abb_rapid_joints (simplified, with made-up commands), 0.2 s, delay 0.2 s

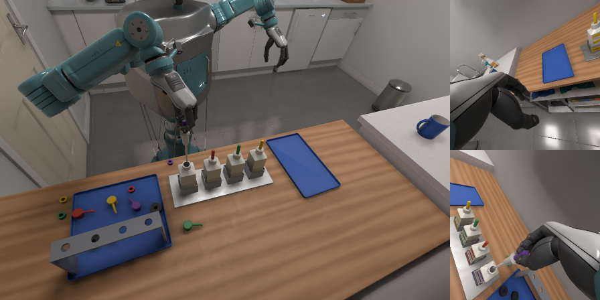R joints 89 79 -47 126 78 -98 51, 420 -368 325, 0 -1 -100, 98 -18 0, 2, tips 15 37 124, 24 54 125, 7 55 125. L joints 143 66 -114 140 80 -77 73, 402 238 278, 0 0 -100, -100 1 0, 46, tips 15 -16 124, 23 -77 125, 6 -77 126. Torso joints 309. Base. Camera 719 -676 710, -32 59 -75, 82 57 10
T_ROB_R: MoveAbsJ [89.2,78.9,-46.9,125.6,78.2,-98.4,50.9], v10, fine, tool0;
T_ROB_R: g_MoveTo 2.3;
T_ROB_R: Set_thumb [14.7,37.2,124.4];
T_ROB_R: Set_index [23.8,54.2,125.3];
T_ROB_R: Set_middle [6.7,54.8,125.1];
T_ROB_L: MoveAbsJ [143.2,66.3,-113.9,139.6,80.3,-76.6,73.4], v10, fine, tool0;
T_ROB_L: g_MoveTo 45.5;
T_ROB_L: Set_thumb [15.0,-16.5,124.4];
T_ROB_L: Set_index [23.4,-76.9,125.3];
T_ROB_L: Set_middle [6.2,-77.2,125.6];
Set_torso [308.6];
Set_base [0.0,0.0,0.0];

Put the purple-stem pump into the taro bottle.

T_ROB_R: MoveAbsJ [85.1,81.8,-48.6,129.4,75.1,-93.9,52.4], v150, fine, tool0;
T_ROB_R: g_MoveTo 0.0;
T_ROB_R: Set_thumb [14.9,44.0,122.3];
T_ROB_R: Set_index [22.8,50.3,123.8];
T_ROB_R: Set_middle [6.5,50.9,123.2];
T_ROB_L: g_MoveTo 45.2;
T_ROB_L: Set_thumb [15.2,-16.2,124.4];
T_ROB_L: Set_index [23.4,-77.1,125.4];
T_ROB_L: Set_middle [6.2,-77.2,125.5];
Set_base [0.1,0.0,0.0];
